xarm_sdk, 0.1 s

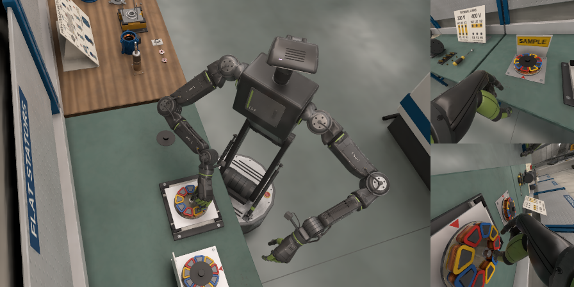R 492 -25 96, 48 -25 -84, 46 89 0, 28, tips 14 17 124, 15 75 126, 7 45 63, -10 43 56, -22 41 51. L 496 331 142, 5 -43 -90, -99 -10 0, 29, tips 15 -16 125, 15 -77 125, 6 -43 74, -10 -40 66, -21 -39 60. Base. Camera 1048 243 1551, -50 -22 -84, -57 81 12
right.set_servo_cartesian([491.8, -25.2, 95.9, 180.0, 32.8, 152.6])
right.set_gripper_position(247)
right.move_thumb(14.2, 17.2, 124.4)
right.move_index(15.0, 75.2, 125.8)
right.move_middle(6.5, 44.9, 63.1)
right.move_ring(-10.1, 42.8, 55.9)
right.move_little(-21.9, 41.4, 51.0)
left.set_servo_cartesian([496.2, 330.9, 142.3, -179.8, -25.3, -84.3])
left.set_gripper_position(256)
left.move_thumb(15.1, -16.2, 124.6)
left.move_index(14.6, -77.2, 125.4)
left.move_middle(6.5, -43.2, 73.9)
left.move_ring(-10.1, -40.1, 65.9)
left.move_little(-21.2, -38.9, 59.7)
base.move(0.0, 0.0, 0.0)

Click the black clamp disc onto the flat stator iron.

right.set_servo_cartesian([461.8, -73.6, 110.9, 180.5, 32.4, 150.9])
right.set_gripper_position(241)
right.move_thumb(15.2, 18.2, 124.4)
right.move_index(15.0, 75.3, 125.8)
right.move_middle(6.5, 44.1, 68.6)
right.move_ring(-10.1, 40.8, 62.9)
right.move_little(-20.9, 38.4, 55.0)
left.set_servo_cartesian([496.0, 330.7, 142.4, -179.8, -25.2, -84.3])
left.set_gripper_position(255)
left.move_thumb(15.1, -16.3, 124.6)
left.move_index(14.6, -77.0, 125.4)
left.move_middle(6.5, -43.4, 73.7)
left.move_ring(-10.2, -39.9, 65.5)
left.move_little(-20.9, -38.8, 59.8)
base.move(0.1, -0.1, 0.0)
